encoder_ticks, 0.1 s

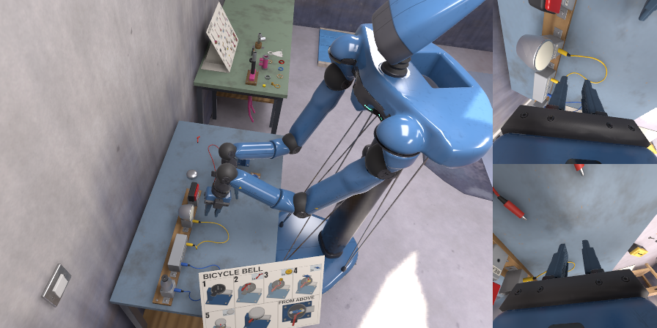R joints -14 17 91 23 -105 -62, 503 -19 69, -8 37 -93, -99 9 12, 29. L joints -17 26 93 -11 -106 98, 605 102 147, 26 11 -96, -96 8 -25, 29. Torso joints 686. Base. Camera 651 782 1281, -15 -62 -77, -99 15 7
1884,2241,3081,2312,848,1337,29,1860,2340,3111,1925,843,3167,29,686,0,0,2048

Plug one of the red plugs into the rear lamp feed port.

1891,2238,3084,2315,847,1332,29,1853,2343,3107,1920,842,3170,29,686,-1,-9,2040
